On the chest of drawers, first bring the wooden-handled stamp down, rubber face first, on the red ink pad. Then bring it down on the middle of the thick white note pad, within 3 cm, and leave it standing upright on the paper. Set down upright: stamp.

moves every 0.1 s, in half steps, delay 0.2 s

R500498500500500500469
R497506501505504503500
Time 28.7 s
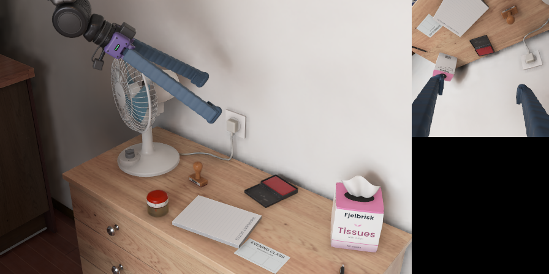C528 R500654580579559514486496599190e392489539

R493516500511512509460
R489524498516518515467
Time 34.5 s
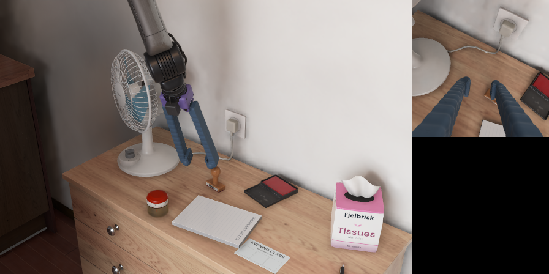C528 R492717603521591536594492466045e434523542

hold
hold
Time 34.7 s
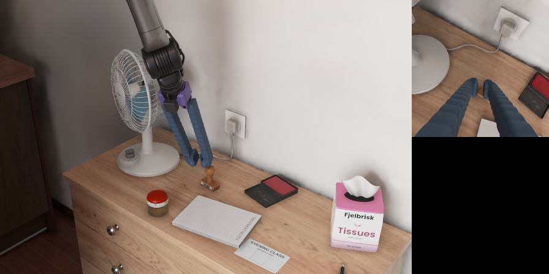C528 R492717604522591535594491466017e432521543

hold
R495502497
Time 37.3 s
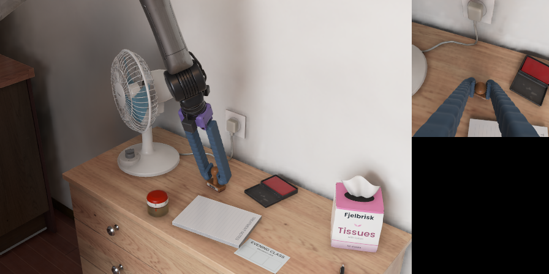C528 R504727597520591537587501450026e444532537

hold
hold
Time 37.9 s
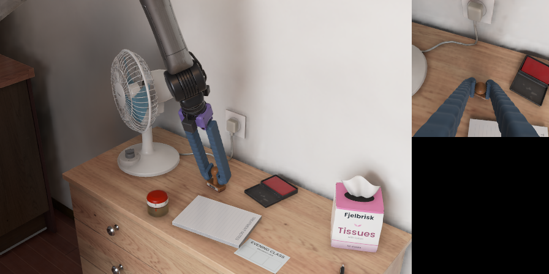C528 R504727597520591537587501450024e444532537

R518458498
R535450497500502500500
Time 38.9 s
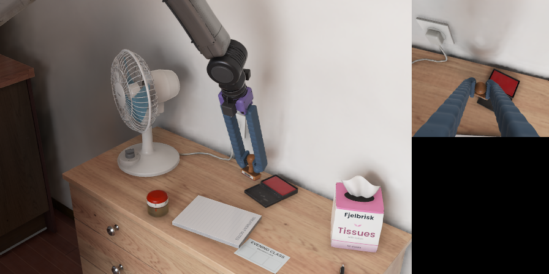C528 R537716595521591535583502445024e450537530

R569512500
R542516502
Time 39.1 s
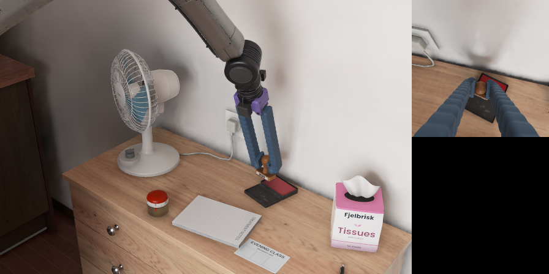C528 R547716595521591535582502443024e454543529

R521510502501502496500
R504506501
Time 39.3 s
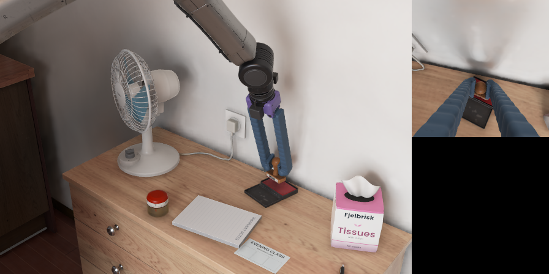C528 R552718595522591535582502443024e456547529

hold
hold
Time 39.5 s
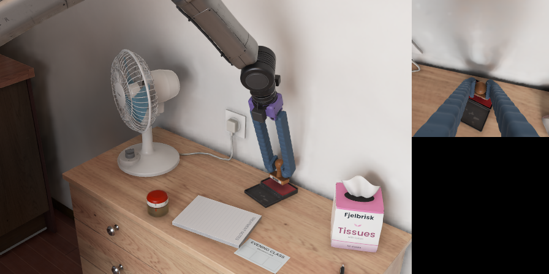C528 R553720595523591535582501442024e457548529

hold
R501506498
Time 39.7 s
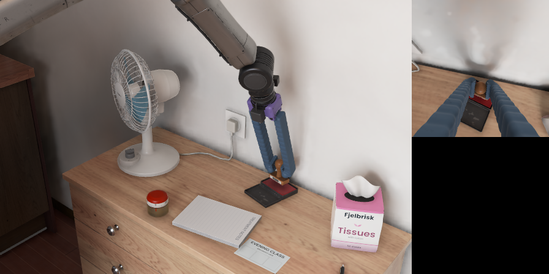C528 R553719595524591535582501442024e456547529

R504516498
R504522498
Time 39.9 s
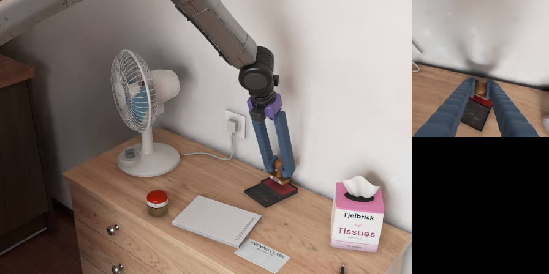C528 R553720595523591535582501442024e457548529

R503522499
R500518500
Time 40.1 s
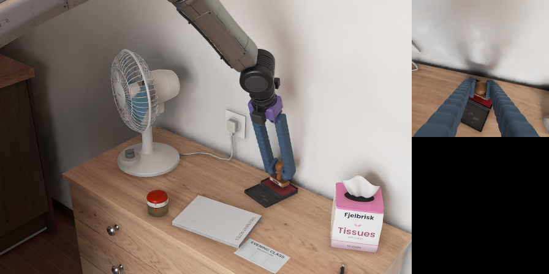C528 R553723594523591535582501442024e458550529

R498518499
R497520501
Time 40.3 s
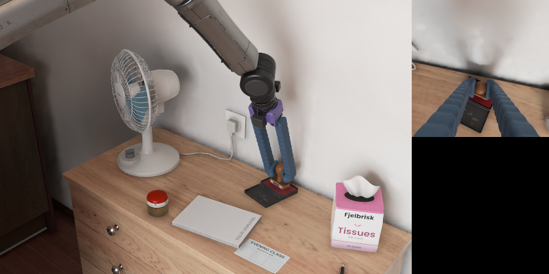C528 R554724594523591535582501442024e458551529

hold
hold
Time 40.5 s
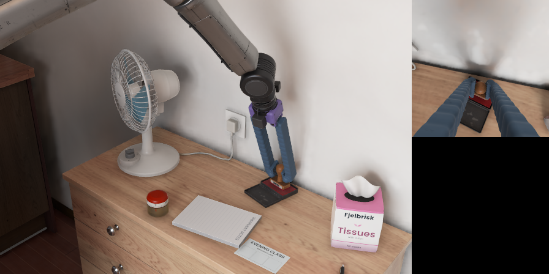C528 R554724594523591535582501442024e458551529

R496508499
R490494493
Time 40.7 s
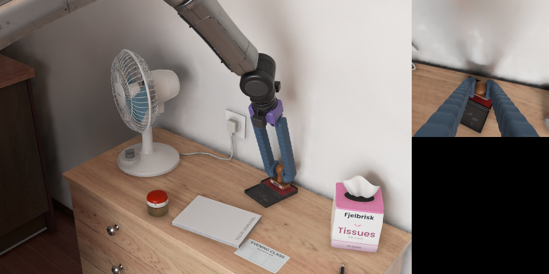C528 R554724594523591535582501442024e458551529

R473474480
R457458464
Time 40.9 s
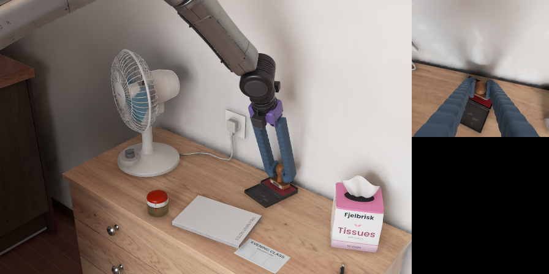C528 R553724594523591535582501442024e458550529

R438460449
R426478441
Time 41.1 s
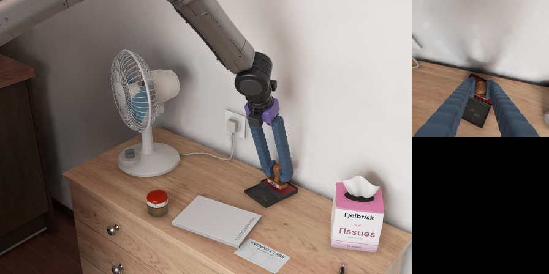C528 R548719590525590535581500442024e455543527

R419490437
R417496433
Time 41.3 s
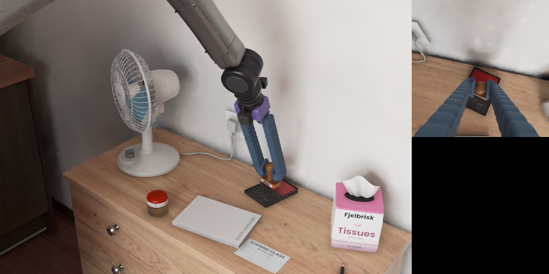C528 R541717584525590535581500442024e452536524

R417498433
R417500438
